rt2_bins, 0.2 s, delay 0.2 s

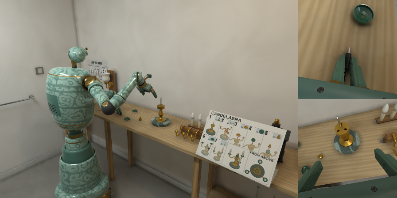R 337 -556 306, 64 1 -77, 1 -100 -1, 110. L 416 -121 22, -6 -58 -81, -99 10 0, 12. Base. Camera -751 -1437 726, 74 60 -31, 63 -78 -1

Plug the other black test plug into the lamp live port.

0 128 128 128 128 128 128 0 129 137 164 126 128 140 255 128 128 128
